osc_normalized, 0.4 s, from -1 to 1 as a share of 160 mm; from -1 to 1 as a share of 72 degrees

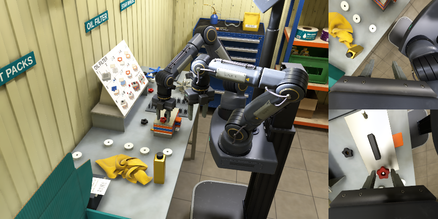R 422 78 115, 1 1 -100, -96 29 -1, 43. L 251 270 280, 1 0 -100, -87 -49 -1, 52. Base. Camera 244 1238 918, 12 -83 -54, -99 -16 2

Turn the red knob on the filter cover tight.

[-0.003, 0.000, -0.002, -0.006, -0.007, 0.657, 0.22, 0.000, 0.000, 0.000, 0.000, 0.000, 0.000, 0.06, 0.000, 0.000, 0.000]
